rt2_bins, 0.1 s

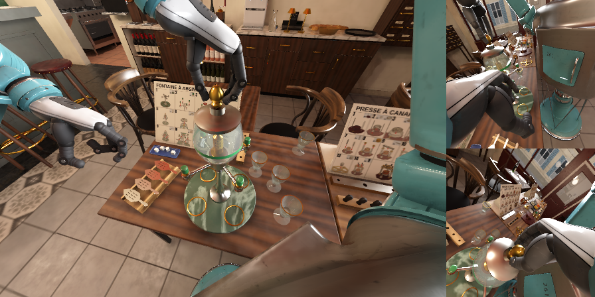R 391 -145 433, 0 0 -100, -53 -85 0, 25, tips 14 26 124, 24 66 125, 7 66 126. L 420 105 328, -46 13 -88, 26 97 1, 34, tips 15 -13 111, 16 -81 111, 6 -43 74. Base. Camera 149 -36 573, 60 -30 -74, -45 -89 0

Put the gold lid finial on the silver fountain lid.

0 128 128 128 128 128 128 167 128 128 128 128 128 128 128 129 127 128 128 128 128 128 128 164 128 128 128 128 128 128 128 128 128 128 128 128
